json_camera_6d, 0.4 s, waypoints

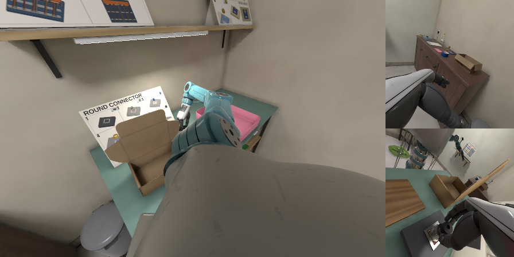R -52 -7 768, -1 78 63, -55 52 -65, 31, tips 15 24 124, 24 70 125, 7 70 125. L -350 483 70, -31 -10 94, 90 -36 26, 96, tips 15 12 123, 21 -106 124, 4 -106 125. Base. Head -86 39. Camera 564, 0 -77 -63
{"right": {"position": [-0.052, -0.007, 0.768], "rotation": [0.834, 0.352, -0.424, -0.551, 0.524, -0.649], "gripper": 0.031, "thumb": [0.015, 0.024, 0.124], "index": [0.024, 0.070, 0.125], "middle": [0.007, 0.070, 0.125]}, "left": {"position": [-0.350, 0.483, 0.070], "rotation": [-0.312, -0.929, -0.201, 0.896, -0.358, 0.262], "gripper": 0.096, "thumb": [0.015, 0.012, 0.123], "index": [0.021, -0.106, 0.124], "middle": [0.004, -0.106, 0.125]}, "base": [0.000, 0.000, 0.000], "head": [-1.493, 0.687]}

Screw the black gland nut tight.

{"right": {"position": [-0.051, -0.009, 0.767], "rotation": [0.996, -0.053, 0.065, 0.084, 0.631, -0.772], "gripper": 0.032, "thumb": [0.015, 0.024, 0.124], "index": [0.024, 0.070, 0.125], "middle": [0.006, 0.070, 0.125]}, "left": {"position": [-0.350, 0.484, 0.070], "rotation": [-0.312, -0.929, -0.201, 0.897, -0.358, 0.261], "gripper": 0.096, "thumb": [0.015, 0.012, 0.123], "index": [0.021, -0.106, 0.124], "middle": [0.004, -0.106, 0.125]}, "base": [0.000, 0.000, 0.000], "head": [-1.493, 0.687]}
